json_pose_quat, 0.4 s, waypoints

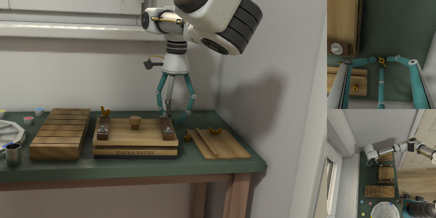R 585 -387 19, 0 0 -100, 98 -21 0, 37, tips 0 -25 199, 21 12 200, -22 12 200. Base. Camera -451 -380 380, 95 2 -30, 4 -100 5
{"arm": {"position": [0.585, -0.387, 0.019], "rotation": [0.001, -0.778, -0.628, -0.001], "gripper": 0.037, "thumb": [0.000, -0.025, 0.199], "index": [0.021, 0.012, 0.200], "middle": [-0.022, 0.012, 0.200]}, "base": [0.000, 0.000, 0.000]}

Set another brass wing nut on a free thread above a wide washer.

{"arm": {"position": [0.585, -0.382, 0.011], "rotation": [0.001, -0.773, -0.635, -0.001], "gripper": 0.034, "thumb": [0.000, -0.023, 0.199], "index": [0.018, 0.010, 0.200], "middle": [-0.019, 0.011, 0.200]}}
